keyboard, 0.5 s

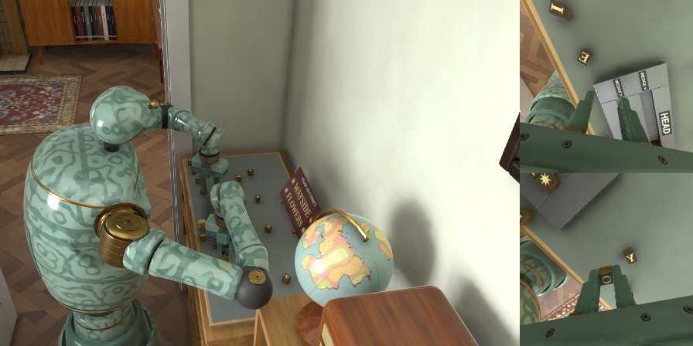R -42 1023 1036, 0 100 -1, 97 0 -23, 19. L -113 1022 1338, 1 100 -1, 95 -1 -32, 35. Base. Camera 1941, 3 58 82, 100 -5 0

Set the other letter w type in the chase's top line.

R> a17 w128 q17 x11 L> a50 f1 w126 e30
